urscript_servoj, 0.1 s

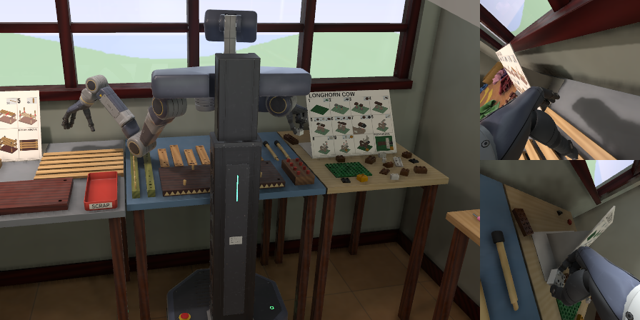R joints -61 87 88 135 -93 -53 -25, 295 -357 125, -27 -20 -94, 58 -82 1, 15, tips 15 26 124, 15 67 125, 7 45 63, -10 42 56, -22 41 51. L joints 34 48 16 90 -18 -98 3, 433 581 122, 0 0 -100, -50 -87 0, 96, tips 15 12 123, 21 -106 124, 4 -106 125, -13 -107 122, -28 -104 102. Torso joints 481. Base. Camera -1566 270 804, 90 -18 -39, -18 -98 3
servoj([-1.0603, 1.5132, 1.5280, 2.3563, -1.6206, -0.9194, -0.4324]) # right
rq_move(215) # right
set_thumb([0.015, 0.026, 0.124]) # right
set_index([0.015, 0.067, 0.125]) # right
set_middle([0.007, 0.045, 0.063]) # right
set_ring([-0.010, 0.042, 0.056]) # right
set_little([-0.022, 0.041, 0.051]) # right
servoj([0.5903, 0.8307, 0.2750, 1.5671, -0.3221, -1.7146, 0.0473]) # left
rq_move(0) # left
set_thumb([0.015, 0.012, 0.123]) # left
set_index([0.021, -0.106, 0.124]) # left
set_middle([0.004, -0.106, 0.125]) # left
set_ring([-0.013, -0.107, 0.122]) # left
set_little([-0.028, -0.104, 0.102]) # left
set_torso([0.481])
set_base([0.000, 0.000, 0.0000])

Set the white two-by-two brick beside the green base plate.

servoj([-0.8980, 1.4888, 1.6548, 2.4197, -1.3510, -0.8579, -0.6964]) # right
rq_move(255) # right
set_thumb([0.017, 0.049, 0.116]) # right
set_index([0.018, 0.044, 0.117]) # right
set_middle([0.007, 0.045, 0.062]) # right
set_little([-0.021, 0.040, 0.051]) # right
servoj([0.5920, 0.8360, 0.2738, 1.5641, -0.3228, -1.7176, 0.0467]) # left
set_torso([0.478])
set_base([0.000, 0.000, 0.0002])
